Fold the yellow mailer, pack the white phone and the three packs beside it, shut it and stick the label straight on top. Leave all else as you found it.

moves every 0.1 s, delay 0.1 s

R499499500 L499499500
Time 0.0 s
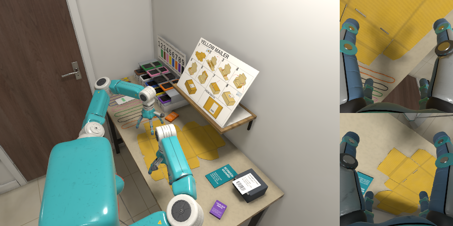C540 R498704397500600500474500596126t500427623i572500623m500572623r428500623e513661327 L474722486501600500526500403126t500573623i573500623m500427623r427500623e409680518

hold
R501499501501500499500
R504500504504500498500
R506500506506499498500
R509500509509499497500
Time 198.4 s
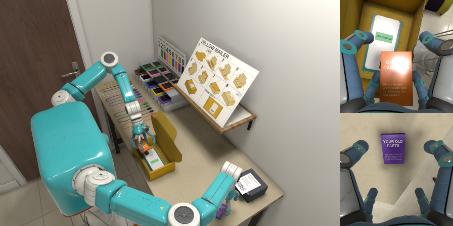C540 R560735377500600500515500401105t500441623i559500623m500559623r441500623e512669323 L464731458525588459496459409083t500552623i551500623m500456623r456500623e415644531

L462499551505483513500m500509499r509500499
L463498553505483512500m500508499r507500499e455489520
L465498552506483512500m500506500r506500500
L467497553507482511500m500505500r505500500
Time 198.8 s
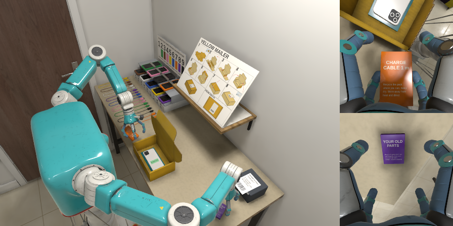C540 R560735377500600500515500401105t500441623i559500623m500559623r441500623e512669323 L448731481517594471526468409083t500552623i551500623m500455623r455500623e396640540

L468497553507482509500m500504500r504500500
L468497554507482509500m500503500r503500500e451496510
L468497555508482509500m500502500r502500500e453497506
L469496555508482508500m500501500r501500500e454501504
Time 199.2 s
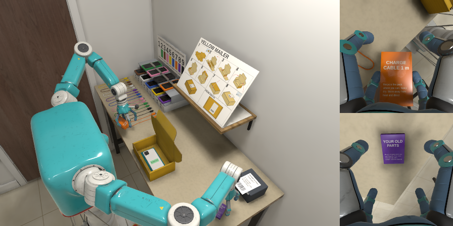C540 R560735377500600500515500401105t500441623i559500623m500559623r441500623e512669323 L435730505511598485554482418084t500552623i551500623m500454623r454500623e375639545

L469496555508481508500m500500501r499500500e454510504
R499499500 L468497555508481509500m500499500e456513503
L470498552507483508500m500499500r498500500e463516501
L482497532505490505500m500498500r498500500
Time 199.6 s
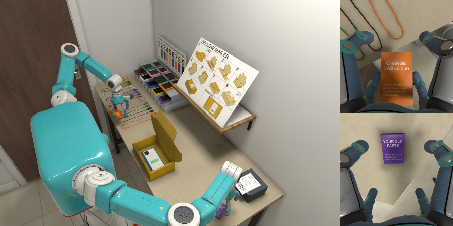C540 R559735377500600500515500401105t500441623i559500623m500559623r441500623e512669323 L421729529502600498575497434086t500552623i551500623m500452623r453500623e356644546

L493498512m500498500r498500500
L500498501501499501500m500497500r497500500
L501499499r497500500
Lm500498500
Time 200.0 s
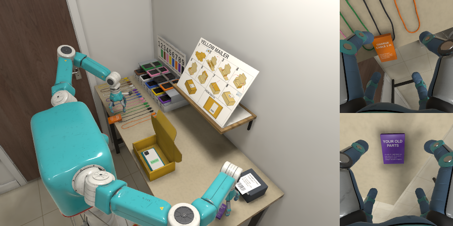C540 R560735377500600500515500401105t500441623i559500623m500559623r441500623e512669323 L420728532500600500578500438088t500552623i551500623m500450624r450500623e354645546

hold
hold
hold
hold
L488510506502495496500t500508500i509500500m500491500r492500500
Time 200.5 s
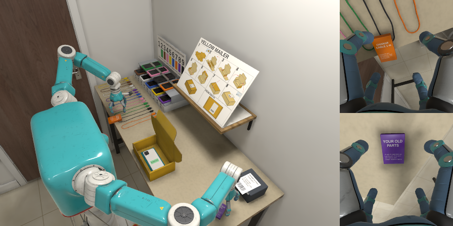C540 R560735377500600500515500401105t500441623i559500623m500559623r441500623e512669323 L420728532500600500578500437089t500552623i551500623m500449624r449500623e354645546

L476521512504489493500t500509500i510500500m500490500r490500500
L470525515504486492500
L473523514504487492500
L483514508503491495500
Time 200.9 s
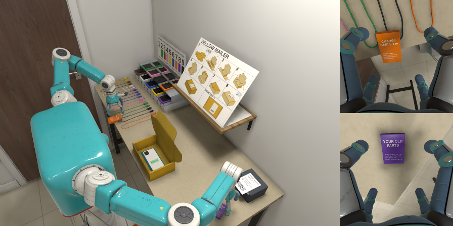C540 R559735377500600500514500401105t500441623i559500623m500559623r441500623e512669323 L411737537509599505587495450107t500560623i560500623m500440624r440500623e340651544

hold
L499499501
hold
L499501500
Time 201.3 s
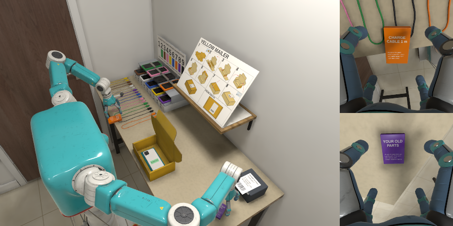C540 R560735377500600500515500401105t500441623i559500623m500559623r441500623e512669323 L408740539512599508589493455108t500561623i561500623m500440624r439500623e338652543

L499513500
L499526500
L499530500e516509509
L498528500501500500500
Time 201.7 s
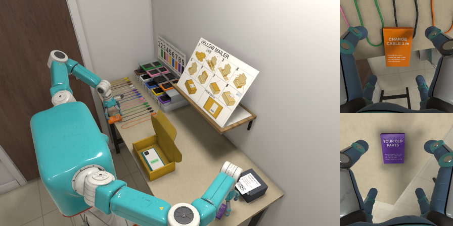C540 R560735377500600500515500401105t500441623i559500623m500559623r441500623e512669323 L408748539511599507589493454108t500561623i561500623m500440624r439500623e343653546

L498523500
L499517499
L499509499
hold
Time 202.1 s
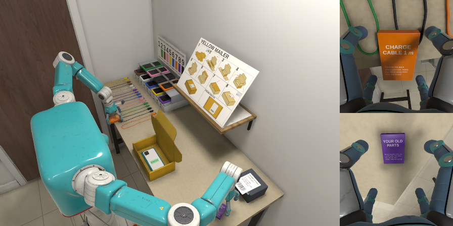C540 R560735377500600500515500401105t500441623i559500623m500559623r441500623e512669323 L408757539512599508589493454108t500561623i561500623m500440624r439500623e347656548

hold
hold
Lt500494500i495500500m500504500r504500500
hold
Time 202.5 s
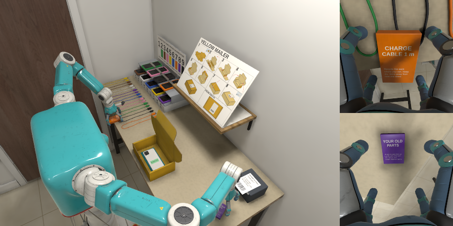C540 R560735377500600500514500401105t500441623i559500623m500559623r441500623e512669323 L408757539512599508589493454106t500560623i560500623m500440624r440500623e347656548

Li495500500r504500500
Li495500500m500504500r505500500
Li495500500m500504500r505500500
Lt500499500i495500500r505500500
Lt500498500i495500500m500504500r505500500
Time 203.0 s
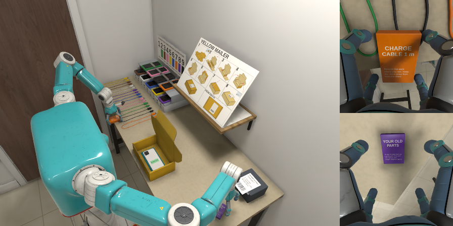C540 R560735377500600500515500401105t500441623i559500623m500559623r441500623e512669323 L408757539512599508589493454095t500554623i552500623m500446624r447500623e347656548

Lt500497500i495500500m500504500r505500500
Lt500497500i495500500m500504500r505500500
L500499500t500497500i495500500m500504500r505500500
Lt500497500i495500500m500504500r505500500
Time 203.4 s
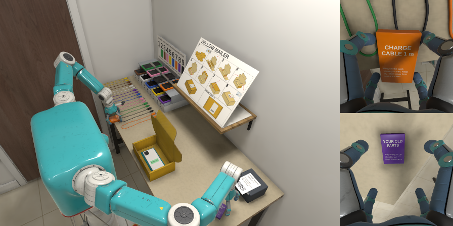C540 R559735377500600500515500401105t500441623i559500623m500559623r441500623e512669323 L408757539512599508589493454088t500551623i547500623m500450623r452500623e347656548

Lt500496500i495500500m500504500r505500500
Lt500496500i495500500m500504500r505500500
Lt500501500i499500500m500500499r501500500
Lt500496500i491500499m500508499r508500499
Lt500489499i483500497m500517498r516500498
Lt500484499i478500496m500522497r522500496
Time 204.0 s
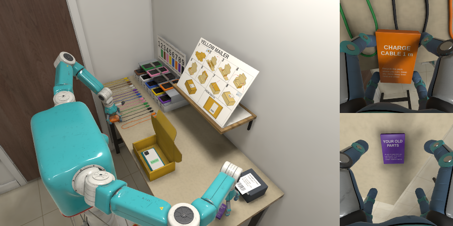C540 R560735377500600500515500401105t500441623i559500623m500559623r441500623e512669323 L408757539512599508589493454083t500549623i543500623m500453623r455500623e348656548

Lt500486498
Li480500496r521500496
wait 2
L501486501496500505500
L502472501493500510500
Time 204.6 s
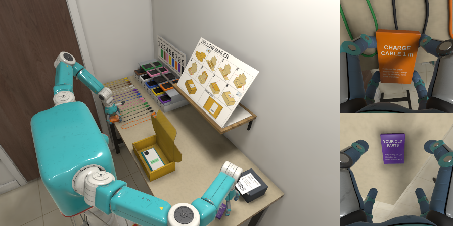C540 R559735377500600500515500401105t500441623i559500623m500559623r441500623e512669323 L407757539511599507589494454079t500547623i542500623m500455623r456500623e348655548

L502460500494501508500
L502456497496500505500
L508461489498495502500
L516471479500489501500
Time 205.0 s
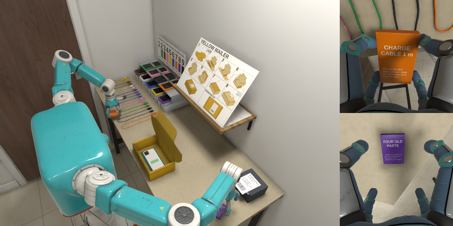C540 R559735377500600500515500401105t500441623i559500623m500559623r441500623e512669323 L409741538500600500590500456079t500547623i542500623m500455623r456500623e345651546

L527483466500483501500
L534492457500478501500e552489508
L537496453500476501500
L537496453500475501500
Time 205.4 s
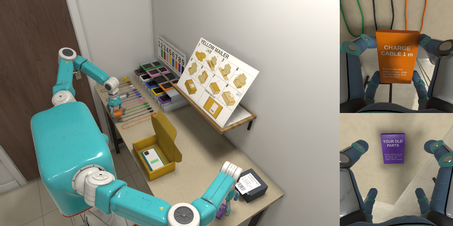C540 R559735377500600500515500401105t500441623i559500623m500559623r441500623e512669323 L421735523500600500598500481079t500547623i542500623m500455623r456500623e364647548

L537497453500475500500
L537497453500475500500e566494489
L537497452500475500500e565495483
L537497452500474500500e563497477
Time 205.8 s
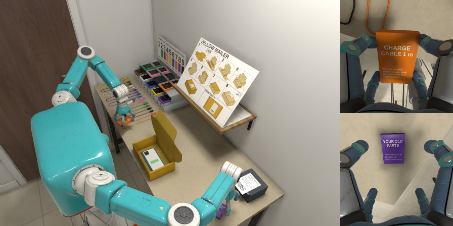C540 R560735377500600500514500401105t500441623i559500623m500559623r441500623e512669323 L437734503500600500599500517079t500547623i542500623m500455623r456500623e392645544

L536498452500474500500e559499472
L535498451500475500500e555500468
L533499450500475500500e551502464
L532499449500475500500e547502460
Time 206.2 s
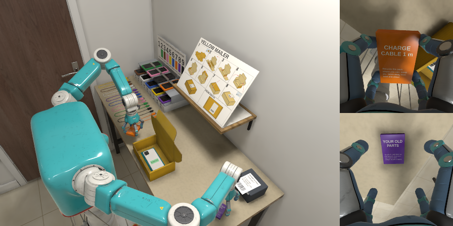C540 R560735377500600500514500401105t500441623i559500623m500559623r441500623e512669323 L453734481500600500586500552078t500547623i542500623m500455623r456500623e416645530

L531500448500475500500
L531500448500475500500
L531500448500476500500
L531500447500476500500
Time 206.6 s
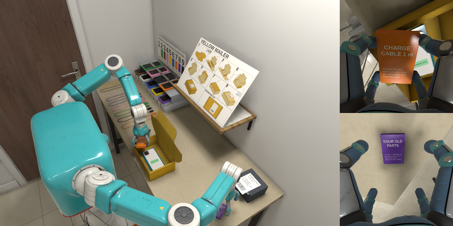C540 R560735377500600500515500401105t500441623i559500623m500559623r441500623e512669323 L466734458499600500561500579079t500547623i542500623m500455623r456500623e434647511

L531500448500475500500
L529500452500477499500
L517500470500486499500
L505499489
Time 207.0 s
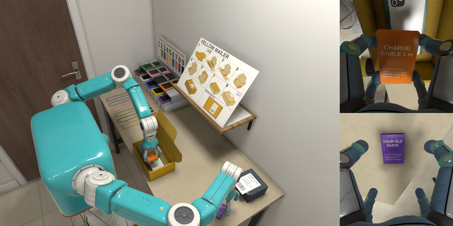C540 R560735376500600500514500401105t500441623i559500623m500559623r441500623e512669323 L479735437499600500531500595078t500547623i542500623m500455623r456500623e442651493

hold
hold
hold
hold
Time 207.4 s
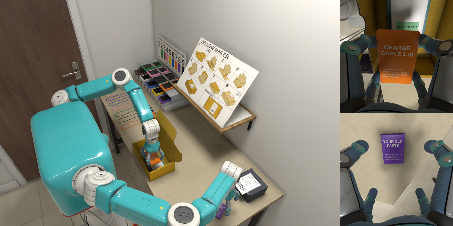C540 R560735377500600500514500401105t500441623i559500623m500559623r441500623e512669323 L479735436500600500529501596078t500547623i542500623m500455623r456500623e442651492

L509510506
L518523511
L514531508
L505532503
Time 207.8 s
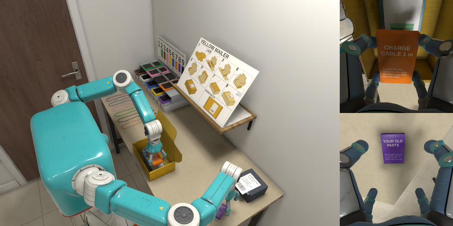C540 R560735377500600500515500401105t500441623i559500623m500559623r441500623e512669323 L484742439500600500530501596078t500547623i542500623m500455623r456500623e444658492

L500527500
L499521500
L500510500
hold
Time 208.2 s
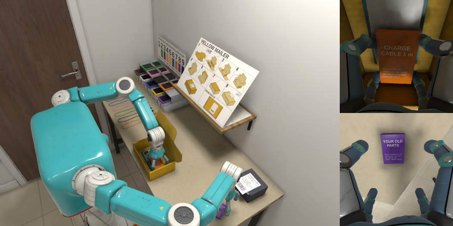C540 R560735377500600500515500401105t500441623i559500623m500559623r441500623e512669323 L484753440500600499530501595078t500547623i542500623m500455623r456500623e445664491

L499499499
hold
hold
hold
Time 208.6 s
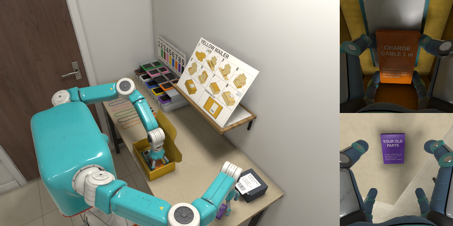C540 R560735377500600500515500401105t500441623i559500623m500559623r441500623e512669323 L484753440500600500530500595079t500547623i542500623m500455623r456500623e445664491

Lt500494500i490501499m500510500r511501499
Lt500499500i499500500m500500501r501500500
Lt500501500i501500500m500499500r499500500
Lt500502500i502500500m500498500r498500500
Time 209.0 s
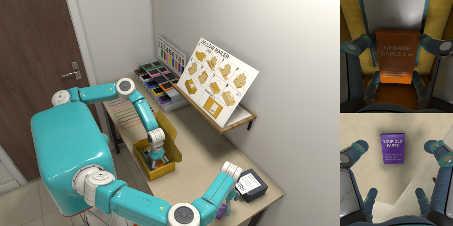C540 R560735377500600500515500401105t500441623i559500623m500559623r441500623e512669323 L484753439500600500530500595081t500548623i543500623m500454624r455500623e445664491

Lt500503500i503500500m500497499r497500500
Lt500508500i511500500m500492500r491500500
Lt500509500i513500500m500491500r489500500
Lt500505500i510500500m500494500r492500500
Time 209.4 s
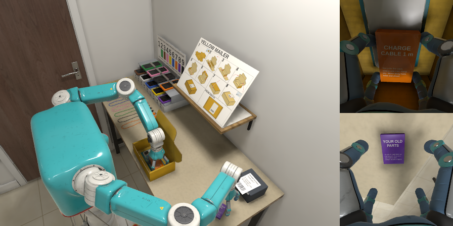C540 R560735377500600500515500401105t500441623i559500623m500559623r441500623e512669323 L484753439500600500530501595092t500554623i549500623m500449623r450500623e445664491

Lt500499500i504500500r497500500
hold
Lt500498500i499500500m500501500r501500500
hold
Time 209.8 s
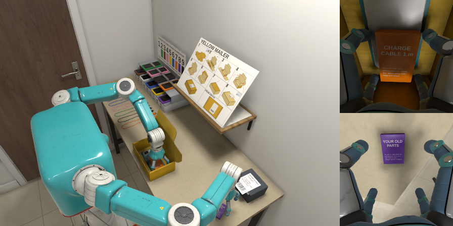C540 R560735377500600500515500401105t500441623i559500623m500559623r441500623e512669323 L484753439500600499530501595097t500555623i556500623m500444623r444500623e445664491

hold
hold
R499513502500499500500 L499476499
R499528504 L496455499
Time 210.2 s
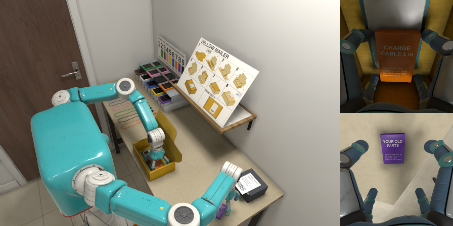C540 R560735377500600500515500401105t500441623i559500623m500559623r440500623e512670323 L484753439500600499530501595096t500555623i555500623m500445623r445500623e445662491

R498535504500499500500 L485453499501503500500
R498533504500498500500 L473463503501507500500
R498527503 L466477521500517500500
R499521502 L463489540499526500500
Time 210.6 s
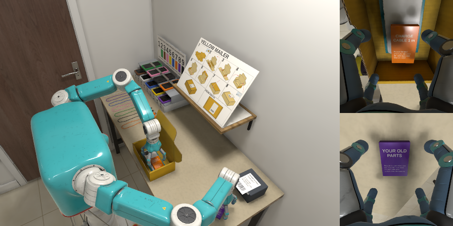C540 R559750379499600500517500402105t500441623i559500623m500559623r440500623e513677326 L477735441500600500537500593096t500555623i555500623m500445623r445500623e440649499

R500517501 L461494551499531500500
R499514500 L462494551500532500500
R499508498 L462494551500532500500
Re501498501 L462495551500532500500e458494545
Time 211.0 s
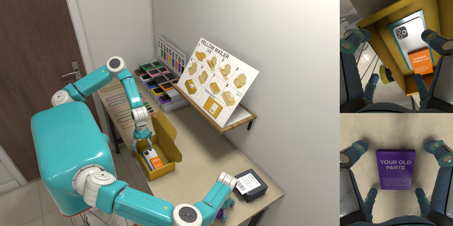C540 R559758379499600500517500402105t500441623i559500623m500559623r440500623e514680327 L461732462501600499574500567096t500555623i555500623m500445623r445500623e425645522

L463495552500532500500
L465495552500532500500
L466496552500532500500
L467496554500532500500
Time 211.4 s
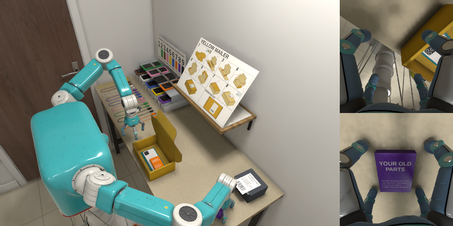C540 R559758379499600500517500402105t500441623i559500623m500559623r440500623e514679327 L446730485500600499597500526096t500555623i555500623m500445623r445500623e402644539

R499498500 L468497553500532500500e437501524
L468496554500533499500e434501517
L468496553500533499500
L468497554501533499500
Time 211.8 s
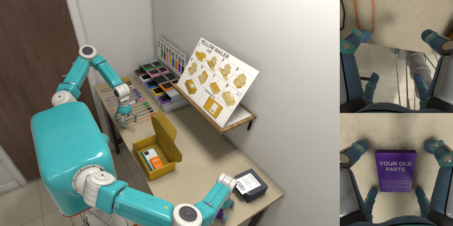C540 R559758379499600500517500402105t500441623i559500623m500559623r440500623e514679327 L433729509500600499598499479096t500555623i555500623m500445623r445500623e374646548

L469497554501532499500
L471496550500530500500
L481497531500519500500
hold
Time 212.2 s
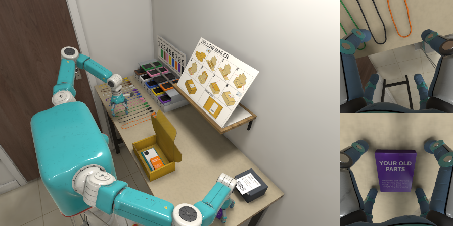C540 R559758379500600500517500401105t500441623i559500623m500559623r440500623e514679327 L420728531500600499580500440096t500555623i555500623m500445623r445500623e353649547

L500499501501502500500
hold
hold
Rt500506500i495500500m500496500r505500500
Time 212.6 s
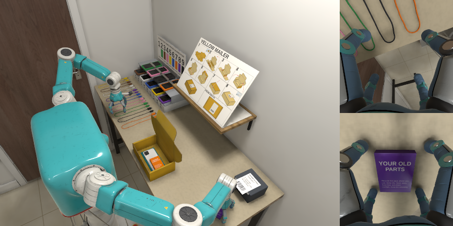C540 R559758379500600500517500401105t500441623i559500623m500559623r440500623e514679327 L420728532500600500578500437096t500555623i555500623m500445623r445500623e352649547

Ri494500500m500495500r506500500
Rm500495500r506500500
Ri494500500m500495500r506500500
Ri494500500m500495500r506500500
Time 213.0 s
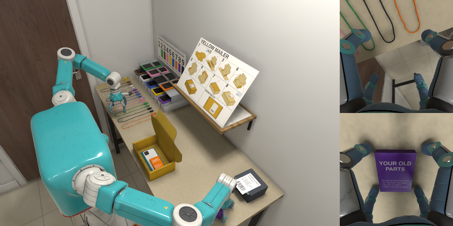C540 R559758379500600500517500401095t500446623i554500623m500555623r446500623e514679327 L420728532500600500578500437096t500555623i555500623m500445623r445500623e353649547

Rt500501500i494500500m500495500r506500500
Rt500503500i494500500m500495500r506500500
Rt500504500i494500500m500495500r506500500
Rt500504500i495500500m500495500r506500500
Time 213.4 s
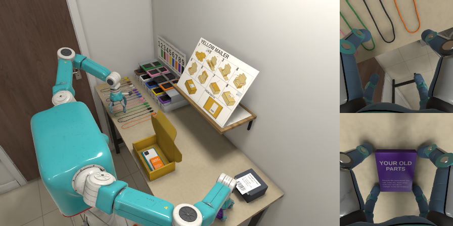C540 R559758379500600500517500401088t500448623i547500623m500549623r452500623e514679327 L420728532500600500578500437096t500555623i555500623m500445623r445500623e353649547

Rt500504500i495500500m500495500r505500500
Rt500504500i499500500m500500501r500500501
Rt500501500i496500500m500496500r504500500
Rt500507500i488500499m500487499r513500499
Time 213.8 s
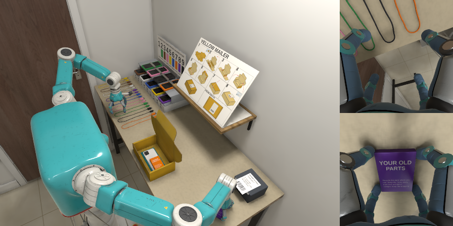C540 R559758379500600500517500401083t500451623i545500623m500548623r454500623e514679327 L420728532500600500578500437096t500555623i555500623m500445623r445500623e353649547

Rt500512499i480500496m500479496r521500496
Rt500515499i478500496m500477496r523500496
hold
Rr522500496
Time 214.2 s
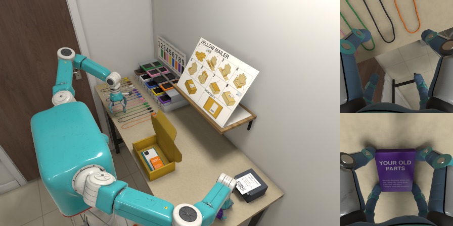C540 R559758379500600500517500401078t500453623i542500623m500545623r456500623e514679327 L420728532500600500578500437096t500555623i555500623m500445623r445500623e353649547

hold
hold
R499488500
R499476500
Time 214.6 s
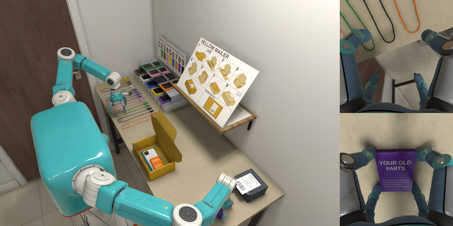C540 R559758379499600500517500402077t500453623i542500623m500545623r456500623e514679327 L420728532500600500578500437096t500555623i555500623m500445623r445500623e353649547

R500467500
R499463500
R499459499
R499458500
